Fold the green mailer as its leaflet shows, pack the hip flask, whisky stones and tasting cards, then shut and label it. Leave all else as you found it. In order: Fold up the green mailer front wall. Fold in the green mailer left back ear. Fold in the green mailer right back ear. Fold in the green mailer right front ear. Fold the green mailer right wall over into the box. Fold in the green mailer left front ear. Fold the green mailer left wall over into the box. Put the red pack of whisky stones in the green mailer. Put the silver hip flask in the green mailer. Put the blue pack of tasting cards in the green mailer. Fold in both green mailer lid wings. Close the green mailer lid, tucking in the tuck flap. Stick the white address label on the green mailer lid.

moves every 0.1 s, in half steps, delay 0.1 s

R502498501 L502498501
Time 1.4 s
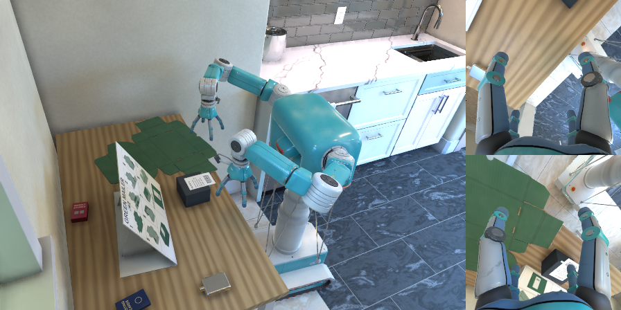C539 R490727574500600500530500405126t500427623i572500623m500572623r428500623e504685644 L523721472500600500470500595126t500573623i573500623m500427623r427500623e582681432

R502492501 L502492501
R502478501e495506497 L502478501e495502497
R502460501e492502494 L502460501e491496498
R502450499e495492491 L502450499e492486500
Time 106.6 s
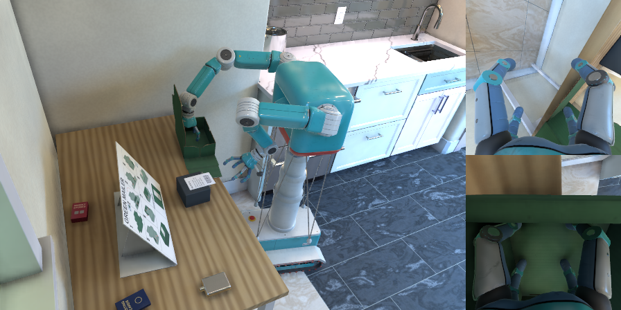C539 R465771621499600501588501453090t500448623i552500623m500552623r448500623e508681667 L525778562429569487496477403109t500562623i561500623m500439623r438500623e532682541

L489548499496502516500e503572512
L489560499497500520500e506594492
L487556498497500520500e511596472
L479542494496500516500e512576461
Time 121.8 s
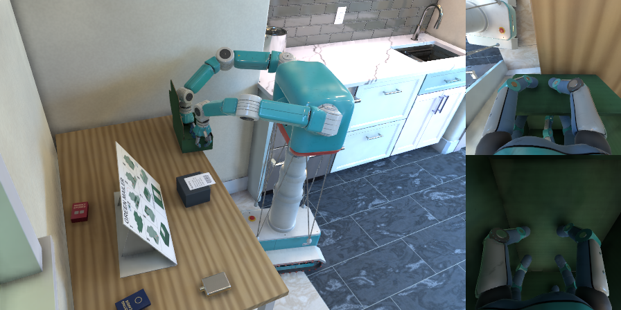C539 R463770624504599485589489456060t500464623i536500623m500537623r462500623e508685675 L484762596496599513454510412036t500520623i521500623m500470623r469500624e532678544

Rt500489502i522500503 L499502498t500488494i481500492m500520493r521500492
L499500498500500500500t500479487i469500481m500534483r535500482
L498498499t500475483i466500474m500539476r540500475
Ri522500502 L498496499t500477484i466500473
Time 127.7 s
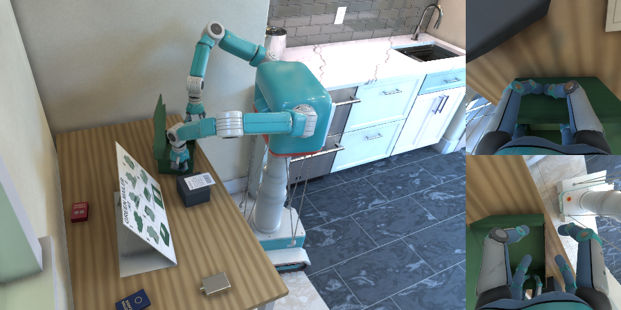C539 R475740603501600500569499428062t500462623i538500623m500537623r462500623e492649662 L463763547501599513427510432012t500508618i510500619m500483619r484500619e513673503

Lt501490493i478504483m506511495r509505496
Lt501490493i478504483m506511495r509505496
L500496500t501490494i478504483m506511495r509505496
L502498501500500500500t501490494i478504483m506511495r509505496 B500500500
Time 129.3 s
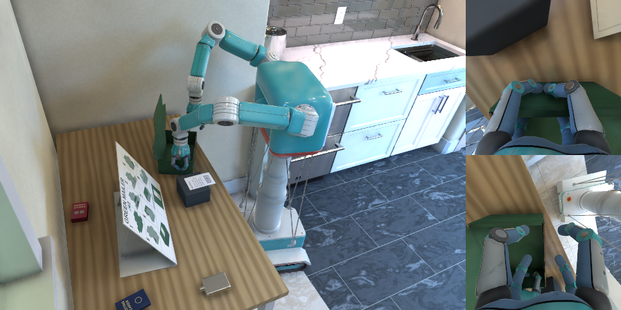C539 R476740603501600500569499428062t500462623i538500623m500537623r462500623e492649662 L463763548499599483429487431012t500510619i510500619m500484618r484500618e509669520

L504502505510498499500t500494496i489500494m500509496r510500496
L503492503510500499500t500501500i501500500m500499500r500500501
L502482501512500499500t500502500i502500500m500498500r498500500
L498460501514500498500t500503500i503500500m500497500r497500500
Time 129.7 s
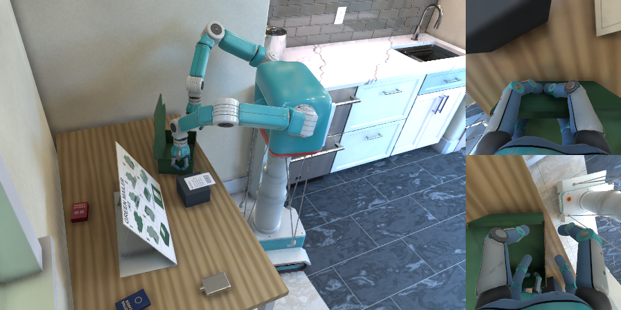C539 R475740603501600500569499428062t500462623i538500623m500537623r462500623e492649662 L463762548499600490429493430014t500511619i511500619m500483619r484500619e510668515

L492444500515500500500t500504500i504500500m500496500r496500500
L483434507517500501500t500516503i517500503m500486503r486500503
L479436514519500501500t500526503i529500503m500475504r473500503
L478456531521500500500t500523503i525500503m500479504r478500503
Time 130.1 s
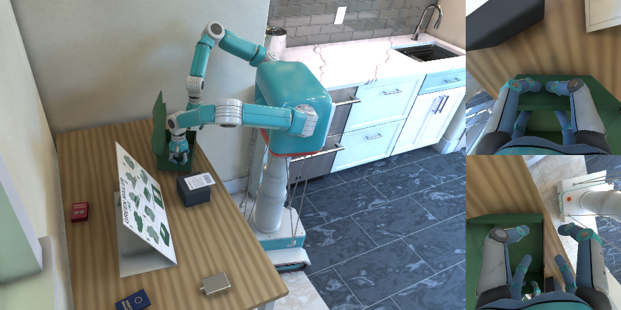C539 R475740603501600500569499428062t500462623i538500623m500537623r462500623e492649662 L460751550500600503429502429033t500521621i520500621m500475620r475500620e513665510

L480478545520500498500t500515502m500488502r488500502
L489494532512500499500t500506501
hold
Lt500501500
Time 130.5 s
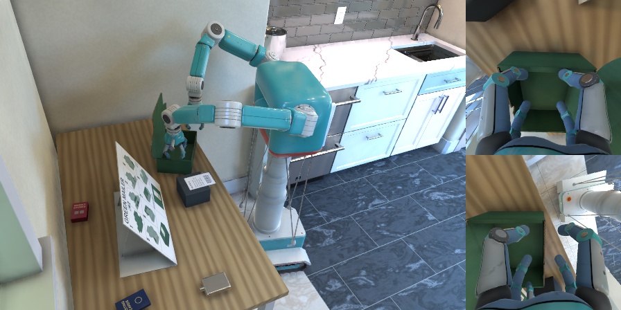C539 R475740603501600500569499428062t500462623i538500623m500537623r462500623e492649662 L457747556500599513429510430068t500540623i540500623m500459623r458500623e512667511

hold
hold
hold
L496508507501502502500
L490518515501506502500
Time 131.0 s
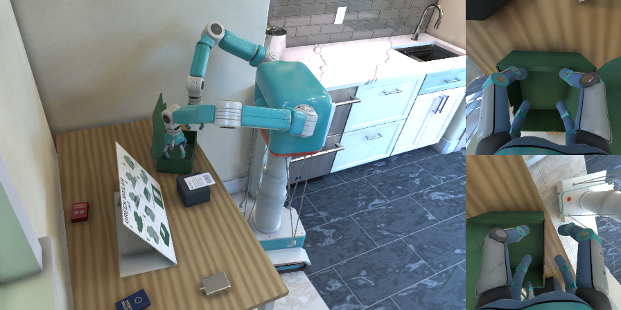C539 R475740603501600500569499428062t500462623i538500623m500537623r462500623e492649662 L457747556500599514429510430069t500541623i541500623m500459623r458500623e512667511

L491518513
L498514507
L501518504t500501500
L501522504i497500501
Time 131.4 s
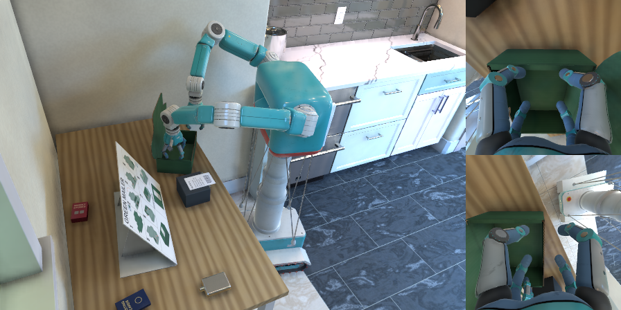C539 R476740603501600500569499428062t500462623i538500623m500537623r462500623e492649662 L455749558500599513428509431069t500541623i544500622m500459623r458500623e511669514

L501526504
L501526502i496500502
L501514502
L501500502i495500502
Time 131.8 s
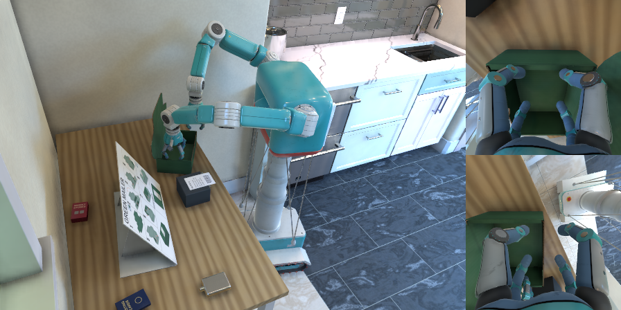C539 R476740603501600500569499428062t500462623i538500623m500537623r462500623e492649662 L455749558500599512428508431069t500541623i544500622m500459623r458500623e510670515

L501484502i495500502
L502474501i494500502
L504476501i499500500
Li501500499
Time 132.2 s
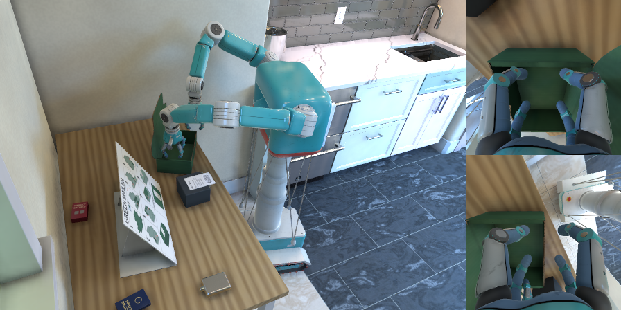C539 R475740603501600500569499428062t500462623i538500623m500537623r462500623e492649662 L455746559500599513427509432070t500542623i540500624m500459623r458500623e511668513

L500496500i502500499
hold
L502496499
R502490501e491512513 L502490499e500494500
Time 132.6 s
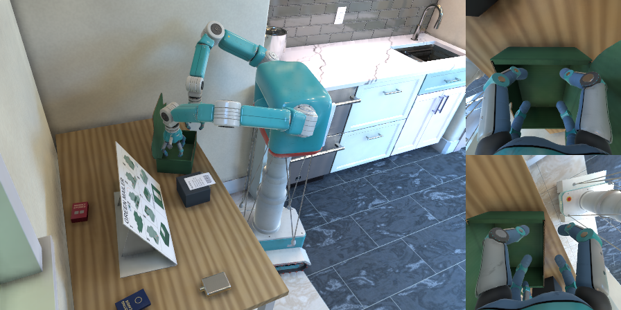C539 R475740603501600500569499428062t500462623i538500623m500537623r462500623e492649662 L455746559500599514427510432070t500542623i541500623m500459623r458500623e511668513

R502478499e483522528 L502478499e502484499
R500464500e480520531 L502464501e501476498
R502454501e485508527 L502454501e501468498
R502444499e488500524 L502444499e503460497
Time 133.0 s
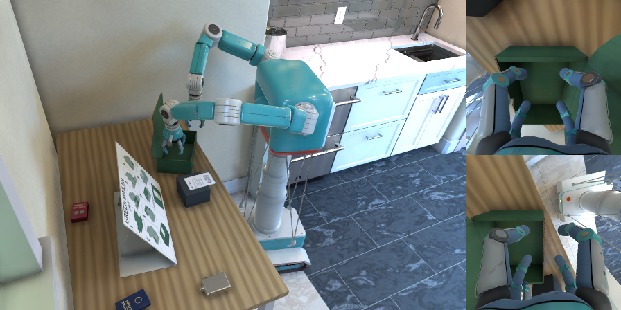C539 R475734603501600500569499428062t500462623i538500623m500537623r462500623e489652668 L455740559500599514427510432070t500542623i541500623m500459623r458500623e512662513

R502448501e490496517 L502446499e502462499
R500450500e493488512 L500448500e502462499
R502454499e496484509 L502456501e500464500
R502460499e496484507 L502460501e500466500
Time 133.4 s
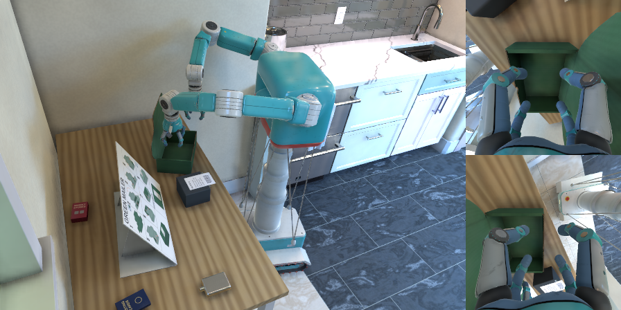C539 R475725603501600500569499427062t500462623i538500623m500537623r462500623e487650671 L455731559500599514427510432070t500542623i541500623m500459623r458500623e512656512

R502458501e496484507 L502456501e500464500
R502452499e498482507 L502452499e499462498
R502454499e497482505 L502454499e502462499
R502460501e497484505 L502460499e500466500
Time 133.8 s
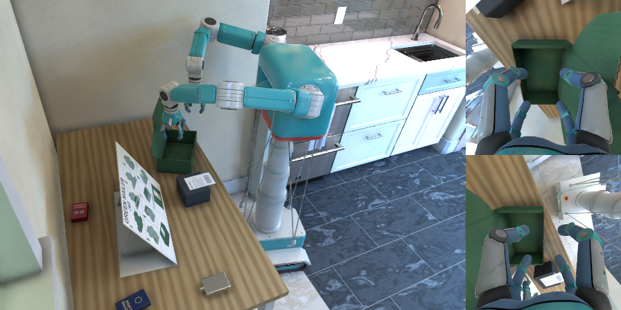C539 R475715603501600500569499427062t500462623i538500623m500537623r462500623e487646672 L455721559500599514427509432070t500542623i541500623m500459623r458500623e512647512

R502458501e497484505 L502458501e500466500
R502460499e497486505 L502460501e499468498
R502460499e497490503 L502460499e499468498
R502464499e497492503 L502464499e498470501
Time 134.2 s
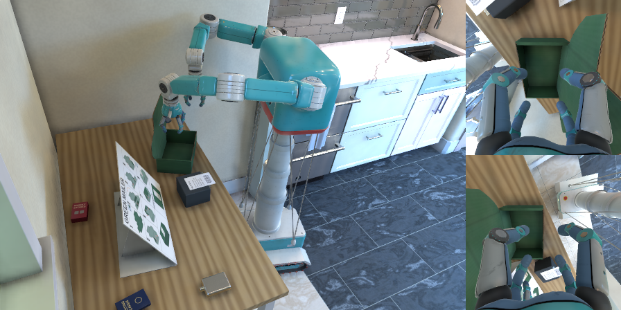C539 R475707603501600500569499427062t500462623i538500623m500537623r462500623e486643673 L455713559500599514427509432070t500542623i541500623m500459623r458500623e512640512

R502478501e499504502 L502476501e499480498
R502490501e499514502 Le498498499
Re499514502
Re500506500 Le500502500
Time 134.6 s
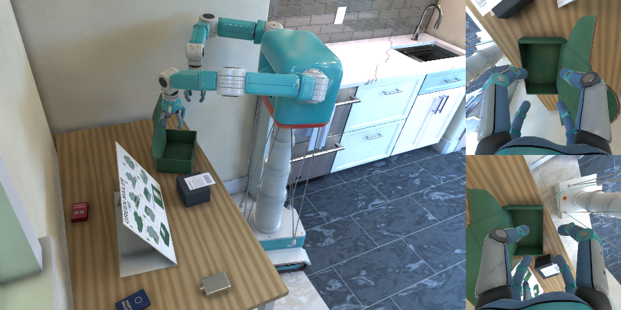C539 R475703603501600500569499427062t500462623i538500623m500537623r462500623e486643674 L455708559500599514427510432070t500542623i541500623m500459623r458500623e512636511

hold
hold
hold
B501500504
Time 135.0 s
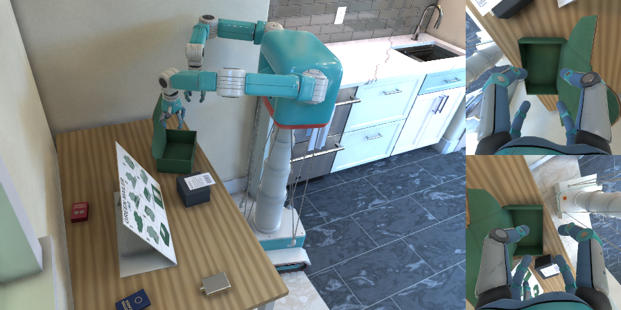C539 R475702603501600501569499427062t500462623i538500623m500537623r462500623e486644674 L455708559500599514427510432070t500542623i541500623m500459623r458500623e512636511

B502500510
B503500518
B505501525
R504496499 L503496497 B506502531
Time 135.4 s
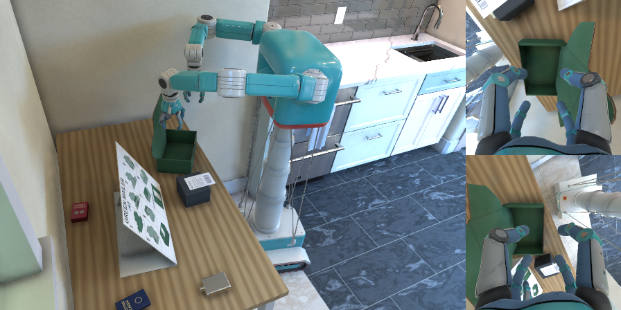C539 R474703601501600501570499429062t500462623i538500623m500537623r462500623e483644672 L455708556500599514429510430070t500542623i541500623m500459623r458500623e514636510

B508503537
R499498498 B509504541
B510506545
B511508548
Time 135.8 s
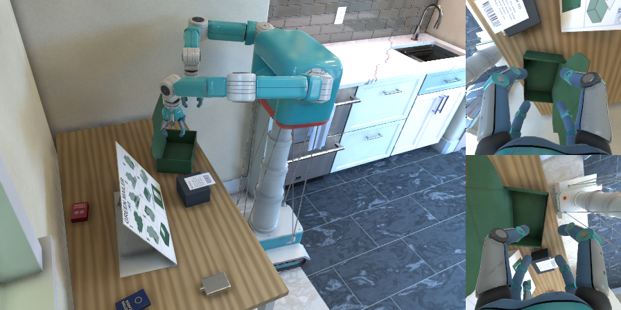C539 R472702588501600501578499438062t500462623i538500623m500537623r462500623e472644660 L458708541498599514438509422070t500542623i541500623m500459623r458500623e521636503

B513510550
B513512549
R499498498 B514514552
L502498499 B515517553
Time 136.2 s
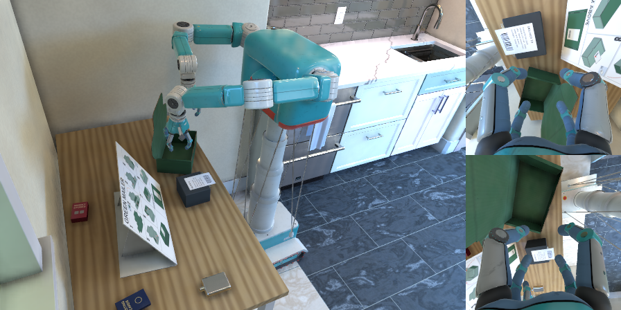C539 R470702564501600501590499456062t500462623i538500623m500537623r462500623e453644631 L467708516495599513456509411070t500542623i541500623m500459623r458500623e539636490

B516519554
R500498500500498500500 B516522556
B518524558
R502498499 B519527559
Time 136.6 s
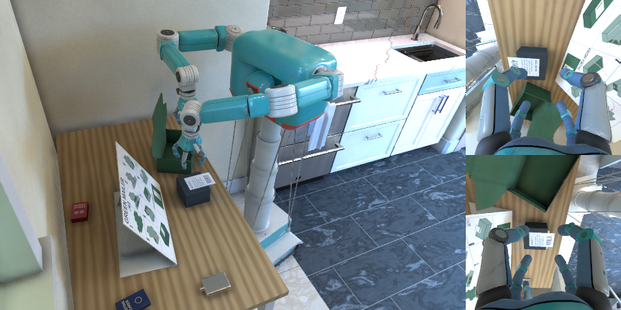C539 R473702542501600501597499476062t500462623i538500623m500537623r462500623e444644608 L480708494492599512475509404070t500542623i541500623m500459623r458500623e553636484

B521530561
L502498499 B523532562
B523534562
B523537563
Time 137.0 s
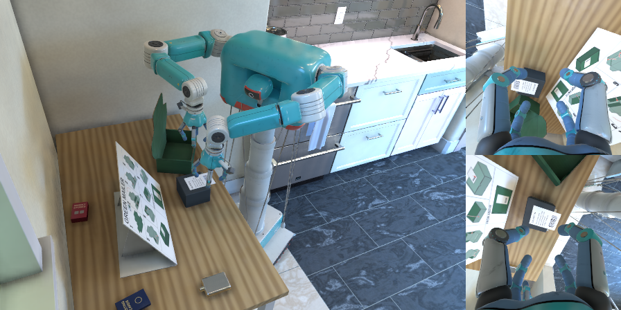C539 R482702517501600501600499500062t500462623i538500623m500537623r462500623e438644573 L500708471490599509499509400070t500542623i541500623m500459623r458500623e574636480

R502496501 B523540561
B522542558
B521545558
B521547554
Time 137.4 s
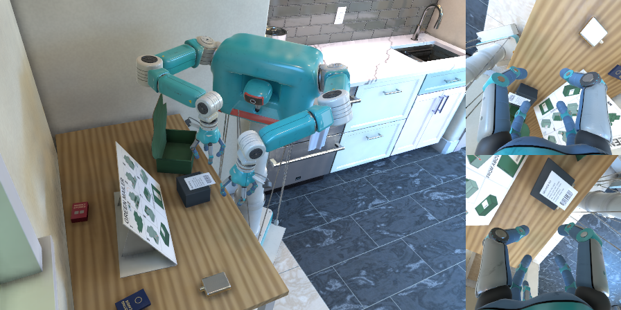C539 R499702490500600502596499528062t500462623i538500623m500537623r462500623e441644528 L528708451488599506526509404070t500542623i541500623m500459623r458500623e599636480

B520550551
L501498498 B518552547
B517554544
B516557538
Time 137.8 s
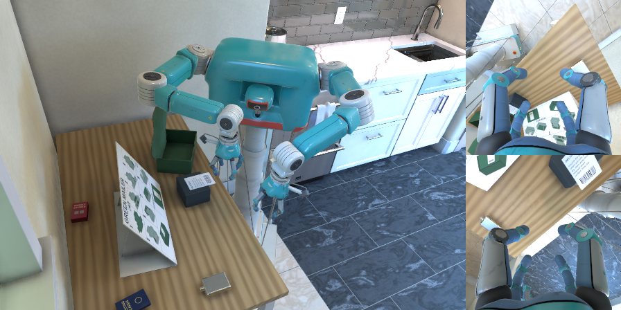C539 R516702472500600502588499548062t500462623i538500623m500537623r462500623e451644497 L553708440487599504546509412070t500542623i541500623m500459623r458500623e616636483

B514559534
B512561529
B511563523
L499496502 B509565517
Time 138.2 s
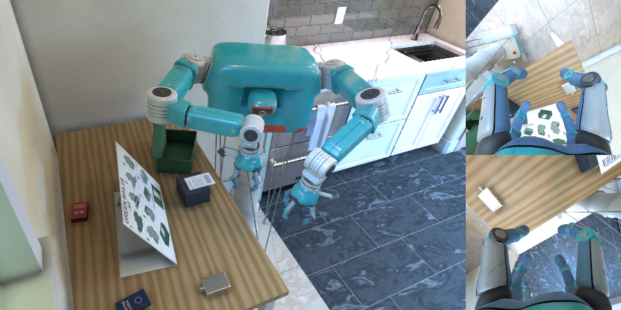C539 R531702460500600502579499561062t500462623i538500623m500537623r462500623e463644476 L573708435486599501560510421070t500542623i541500623m500459623r458500623e627636487

B507566510
B505567505
B503569498
L499496504 B501570491
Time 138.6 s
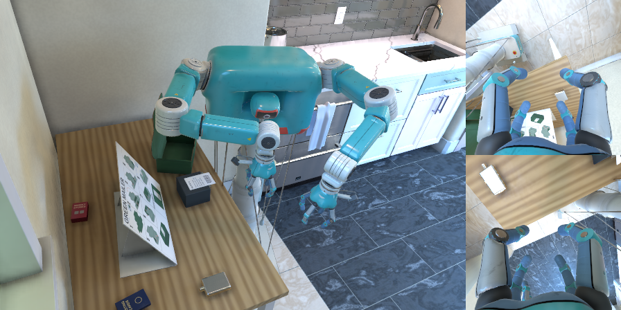C539 R540702454499600502573499568062t500462623i538500623m500537623r462500623e469644466 L584708433486599500567510426070t500542623i541500623m500459623r458500623e632636490

B499571485
R497498503500502500500 L497496503
hold
hold
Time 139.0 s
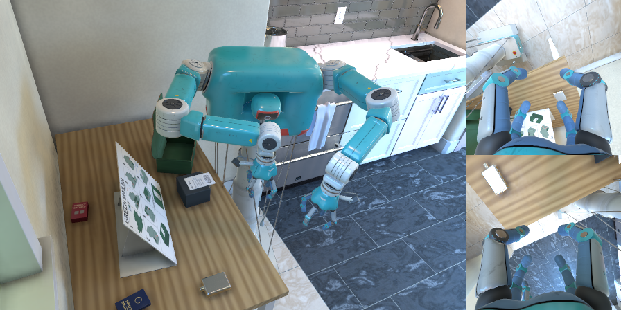C539 R537702453499600502576500565062t500462623i538500623m500537623r462500623e466644468 L580708430486599501564510424070t500542623i541500623m500459623r458500623e630636485

R505496503 L509498502
R509496502
hold
L491498498
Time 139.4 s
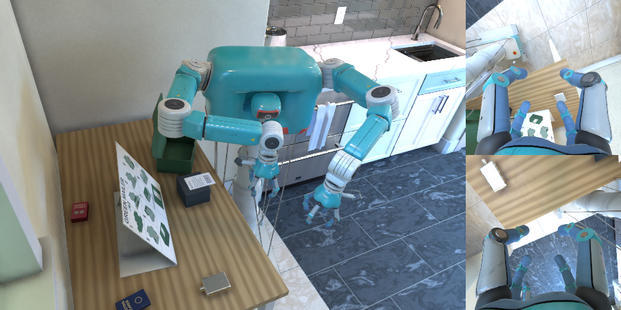C539 R543702454499600501572499569062t500462623i538500623m500537623r462500623e471644463 L588708434486599500569509428070t500542623i541500623m500459623r458500623e634636491

hold
hold
R495494506500502500500t500499500i501500500m500501500r499500500 L498496507500500506500i501500500m500499500r499500500 B500500500
R468492499499508502500t500491500i509500500m500510500r490500500 L485504513505502538500t500509500i510500500m500490500r491500500
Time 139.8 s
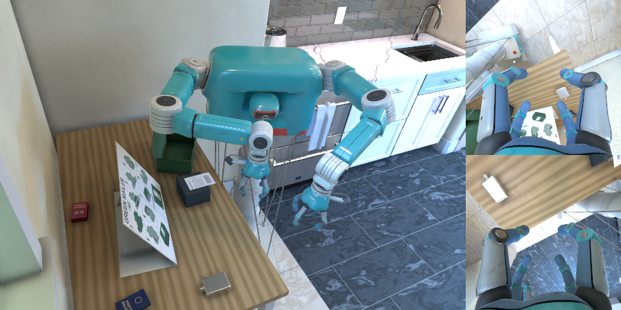C539 R534702455500600502578499563062t500462623i538500623m500537623r462500623e465644470 L576708431486599501562509422070t500542623i541500623m500459623r458500623e629636484

R425492493499514502500t500482500i517500500m500518500r482500500 L459508518510504570500t500517500i518500500m500482500r482500500
R411490495499516502500i516500500 L469492515506496584500t500524500i525500500m500476500r476500500
R419478509496516501500 L493466512495486585500t500523499i523500499m500477499r476500499
R415480510496516501500 L512452492489478578500t500515499m500484499
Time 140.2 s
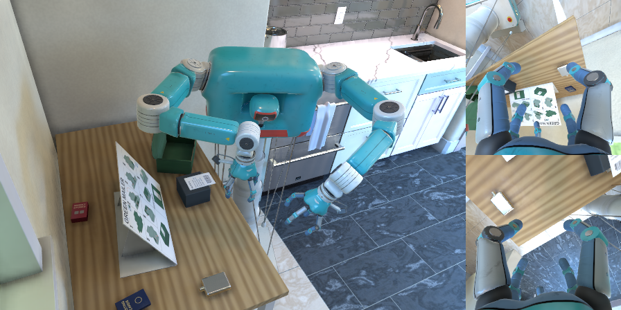C539 R520700453498600501583501555093t500446623i553500623m500553623r447500623e449642473 L570707433441581503551540424110t500562624i562500624m500439624r439500624e647651489

R404488499499518502500m500502500 L525452470485472571500
R405488494499518502500e426480540 L552452456482462561500t500502500i503500500r498500500
R413484500499516502500 L581454456482456551500
R414482506499516502500 L605458461481450541500
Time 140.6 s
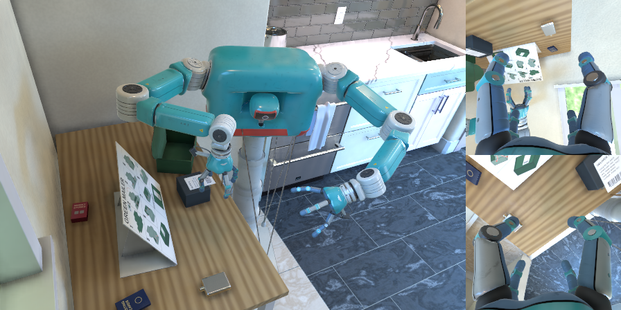C539 R500698453497600499590503544098t500444623i555500623m500555623r445500623e433639482 L577697425412542478544555429126t500573623i573500623m500427623r427500623e663666501

R411486503499518502500 L620466461482444532500
R410486499497518503500 L636480465486442523500
R412486498497516503500 L650490473490440515500
R411484501499516502500 L661500489496440507500
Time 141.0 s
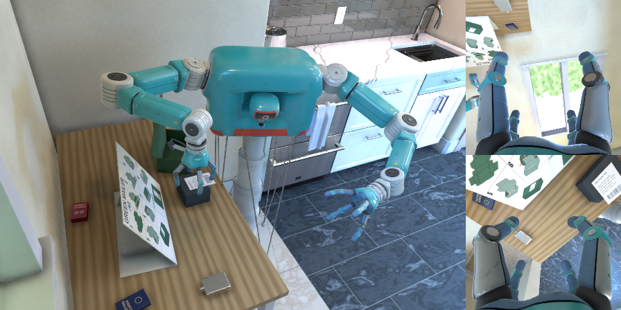C539 R481695453495600498595505532098t500444623i555500623m500556623r445500623e420636493 L605691416423519439559558443126t500573623i573500623m500427623r427500623e676673518

R411484503498518501500 L661508503500442500500
R409486503498518501500 L661516518506444492500
R412488505497518503500 L657524531513448488500
R413488509497518503500e467478559 L649530546518454484500
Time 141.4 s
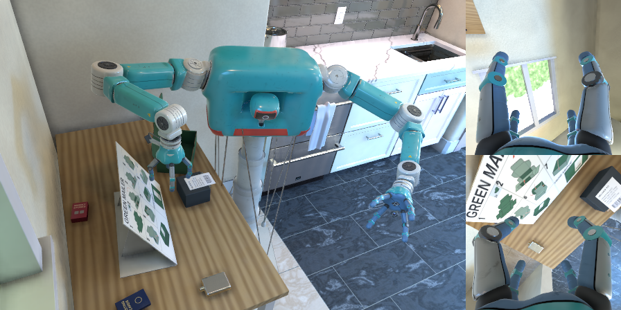C539 R464693454495600497598506521098t500444623i555500623m500556623r445500623e413634503 L636693416451520415576557469126t500573623i573500623m500427623r427500623e684669530

R412488513497518503500 L638532560524460481500
R411490517497518503500 L624532574531466478500
R412492519499520502500 L611534587537470477500e507390538
R423494520498518501500 L588530587538480479500e499412532
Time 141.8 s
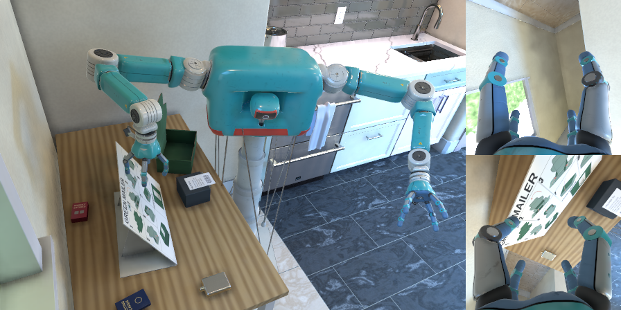C539 R445691456492600496599508507098t500444623i555500623m500556623r445500623e406630516 L667700428482540410588548503126t500573623i573500623m500427623r427500623e690648540

R431494520498516501500 L567530587539486483500e495426524
R435494521499516502500 L551524583537492485500e492432523
R442496521499514502500 L534522580535498486500e491446519
R446498522499514502500 L524518576534500488500e491454519
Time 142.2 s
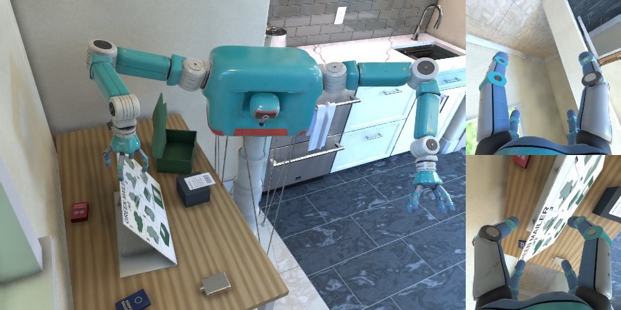C539 R429690460491599496599509494098t500444623i555500623m500556623r445500623e403627527 L683707446499563422592532525126t500573623i573500623m500427623r427500623e689631547

R446496522497514503500 L517514578535502490500e494468523
R443496525497514503500 L508512585539506491500e499482540
R437498529498516501500 L498510592543512492500e504502551
R434498532498518501500 L484508603549518496500e507516554
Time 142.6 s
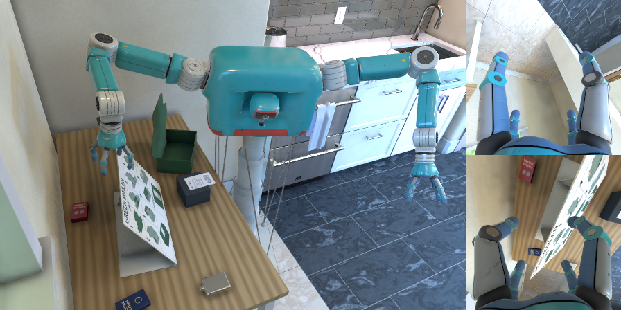C539 R417690465488599495598511484098t500444623i555500623m500556623r445500623e402625536 L687711464504581441594517530126t500573623i573500623m500427623r427500623e688624553

R427498536497520503500 L473502614556524498500
R422498539497522503500 L460494622559530502500
R418500540497522503500 L446486624560536505500
R418500540497522503500 L462488611548524507500
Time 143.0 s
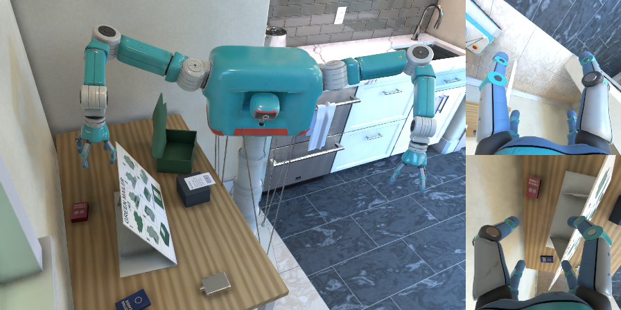C539 R399690474486599495594512467098t500444623i555500623m500556623r445500623e402621548 L680712492498598481599505515126t500573623i573500623m500427623r427500623e689627566

R419502538498522501500 L495494583524502503500
R423514537498520501500 L518498568508486500500
R428532533498518501500 L525498564502480499500
R442552523499514498500 L524498562501480498500
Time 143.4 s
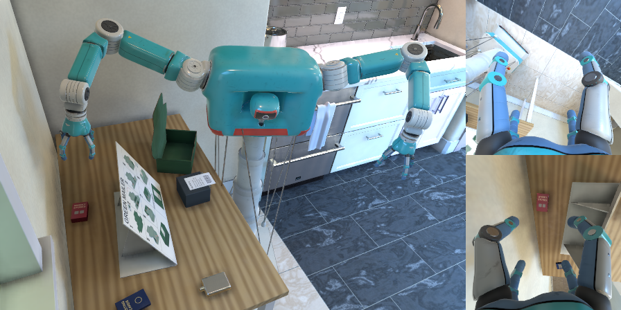C539 R382692482484599496588512453098t500444623i555500623m500556623r445500623e403619553 L679711510495600497599505516126t500573623i573500623m500427623r427500623e688629579

R458572512501510496500 L524498562501480498500
R476582503500506494500 L524498560501482498500
R487586500502502493500 L524498562502482499500e475512564
R491586498502500493500 L524498562502482499500e473504558
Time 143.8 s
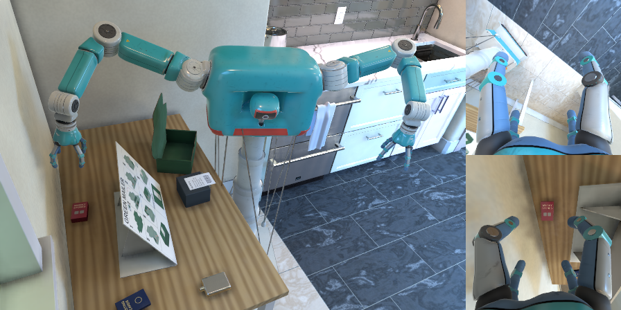C539 R374706485487599497585509448098t500444623i556500623m500556623r445500623e402622548 L684711522497600498596504529126t500573623i573500623m500427623r427500623e684630590

R493588498502500493500 L522498562502480499500e471488550
R493586496500500494500 L522498562501480498500e469472538
R494582495500500494500 L522500560501482498500e468464534
R495576497500500494500 L524500562502482499500e469460528
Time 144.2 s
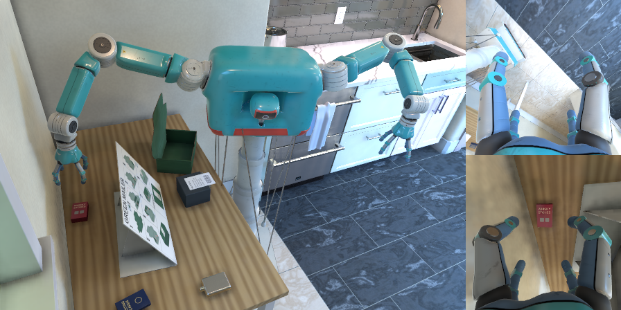C539 R373725484493600498585505448098t500444623i556500623m500556623r445500623e400629539 L689711535498600498591503542126t500573623i573500623m500427623r427500623e678628601

R498572499501500496500 L525498564502480499500e468458520
R498568501501500496500 L524498562501480498500e470456513
R498566501501500496500 L524498562501480498500e471456508
R498564501501500496500 L524498562502482499500e474458503
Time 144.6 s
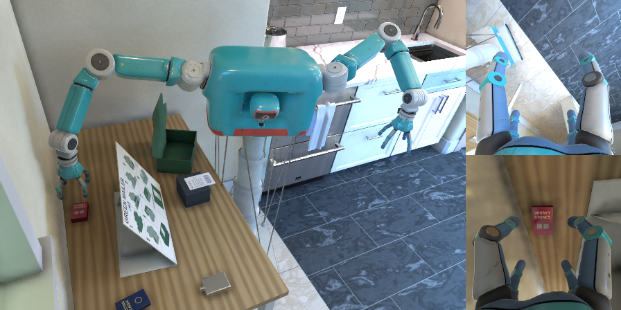C539 R372741484497600499585502448098t500444623i556500623m500556623r445500623e400638530 L694711549499600499584501554126t500573623i573500623m500427623r427500623e671619606

R499566498501500496500 L525498564502482499500e477454492
R499548498 L518498547501486498500e486460487
R500520500 L508498521e495480491
L501498504500498500500
